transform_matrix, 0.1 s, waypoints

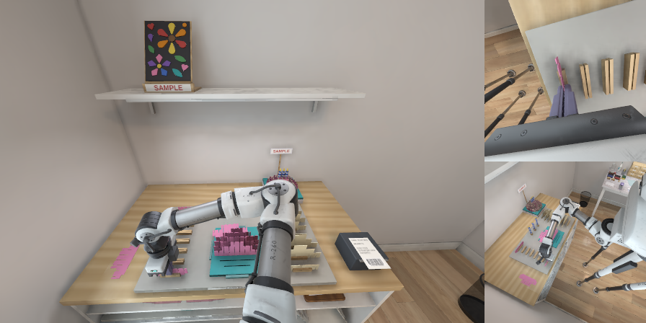R 574 238 51, 0 0 -100, 100 0 0, 1. Base. Camera 261 -3 653, 87 -3 -49, -4 -100 0
matrix: 0.002 1.000 0.000 0.574 1.000 -0.002 0.000 0.238 0.000 0.000 -1.000 0.051; gripper: 0.001
base: 0.000 0.000 0.000

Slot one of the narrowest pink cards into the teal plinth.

matrix: 0.002 1.000 0.000 0.574 1.000 -0.002 0.008 0.237 0.008 0.000 -1.000 0.066; gripper: 0.000
base: 0.000 0.001 0.000
